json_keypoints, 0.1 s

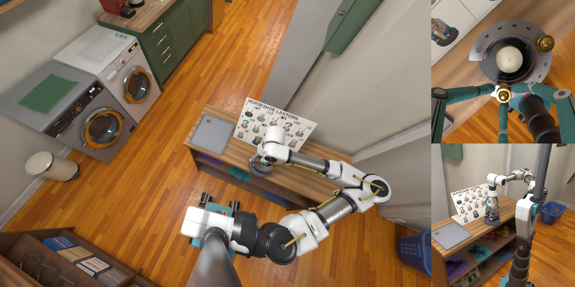R 399 -153 147, 0 0 -100, -99 -13 0, 30, tips 0 -22 199, 19 11 200, -19 11 200. Base. Camera 59 7 1012, 40 11 -91, 25 -97 0
{"arm": {"points": [399.4, -152.9, 267.2, 424.0, -149.5, 147.1, 374.1, -156.3, 147.3], "thumb": [0.0, -21.6, 199.2], "index": [18.6, 11.0, 199.7], "middle": [-18.5, 10.9, 199.7]}, "base": [0.0, 0.0, 0.000]}

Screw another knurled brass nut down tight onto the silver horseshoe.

{"arm": {"points": [399.2, -152.6, 267.2, 417.2, -135.5, 147.1, 380.1, -169.8, 147.2], "thumb": [0.0, -21.1, 199.4], "index": [18.7, 11.0, 199.7], "middle": [-18.6, 11.0, 199.6]}}
